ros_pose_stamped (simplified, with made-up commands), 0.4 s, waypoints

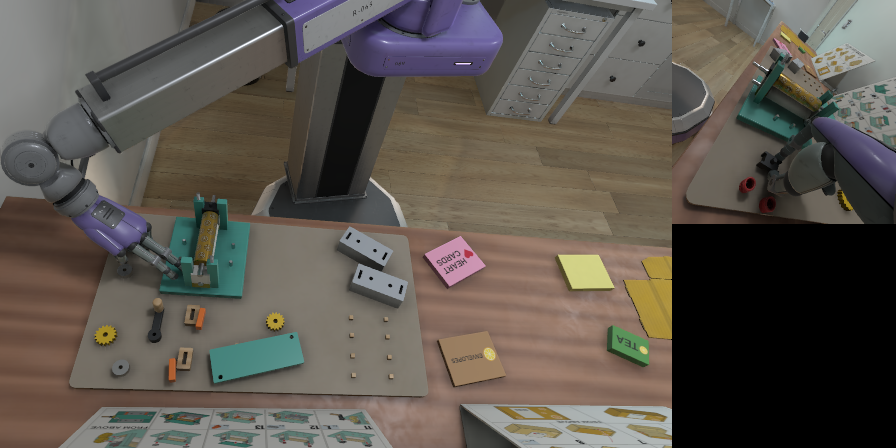R 415 -580 27, 0 0 -100, 51 86 0, 56, tips 19 35 123, 22 61 123, 4 150 97, -18 141 93, -17 29 64. Base. Camera 885 -457 766, -52 28 -81, 23 96 18
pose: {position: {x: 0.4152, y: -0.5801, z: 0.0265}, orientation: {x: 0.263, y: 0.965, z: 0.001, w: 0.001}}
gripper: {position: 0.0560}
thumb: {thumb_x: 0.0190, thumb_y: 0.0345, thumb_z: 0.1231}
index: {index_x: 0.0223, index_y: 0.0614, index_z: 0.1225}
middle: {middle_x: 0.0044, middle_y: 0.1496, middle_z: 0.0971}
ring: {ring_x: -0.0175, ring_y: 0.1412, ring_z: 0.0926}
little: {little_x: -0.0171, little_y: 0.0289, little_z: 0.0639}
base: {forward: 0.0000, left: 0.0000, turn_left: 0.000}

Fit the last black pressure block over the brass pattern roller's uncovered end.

pose: {position: {x: 0.4150, y: -0.5804, z: 0.0495}, orientation: {x: 0.263, y: 0.965, z: 0.001, w: 0.001}}
gripper: {position: 0.0414}
thumb: {thumb_x: 0.0249, thumb_y: 0.0544, thumb_z: 0.1159}
index: {index_x: 0.0206, index_y: 0.0410, index_z: 0.1149}
middle: {middle_x: 0.0044, middle_y: 0.1498, middle_z: 0.0970}
ring: {ring_x: -0.0179, ring_y: 0.1408, ring_z: 0.0931}
little: {little_x: -0.0171, little_y: 0.0290, little_z: 0.0639}
base: {forward: 0.0002, left: -0.0001, turn_left: 0.000}
